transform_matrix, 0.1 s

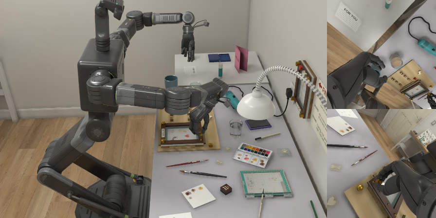R 448 -144 77, 0 0 -100, -88 -47 0, 12, tips 15 32 124, 24 58 126, 6 59 125, -10 42 56, -22 42 51. L 421 402 201, -9 -88 -47, -5 -46 88, 23, tips 15 -27 124, 24 -66 125, 6 -66 125, -10 -40 66, -21 -39 59. Base. Camera 381 -1607 1117, -5 85 -53, 100 3 -5
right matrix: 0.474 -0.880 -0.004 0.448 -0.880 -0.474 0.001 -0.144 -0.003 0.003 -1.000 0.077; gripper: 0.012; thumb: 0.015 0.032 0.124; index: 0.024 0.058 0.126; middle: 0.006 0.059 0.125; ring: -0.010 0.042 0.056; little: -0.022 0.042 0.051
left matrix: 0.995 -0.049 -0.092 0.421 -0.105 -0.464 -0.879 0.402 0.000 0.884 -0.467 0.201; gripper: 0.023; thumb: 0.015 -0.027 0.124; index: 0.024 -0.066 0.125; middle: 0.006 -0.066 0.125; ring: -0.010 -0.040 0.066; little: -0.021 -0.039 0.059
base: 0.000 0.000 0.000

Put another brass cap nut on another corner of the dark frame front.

right matrix: 0.472 -0.882 -0.001 0.448 -0.882 -0.472 0.000 -0.144 -0.001 0.001 -1.000 0.077; gripper: 0.000; thumb: 0.016 0.044 0.120; index: 0.022 0.052 0.123; middle: 0.006 0.052 0.122; ring: -0.011 0.042 0.057; little: -0.021 0.041 0.051
left matrix: 0.995 -0.049 -0.092 0.421 -0.105 -0.465 -0.879 0.401 0.000 0.884 -0.467 0.201; gripper: 0.024; little: -0.022 -0.039 0.059
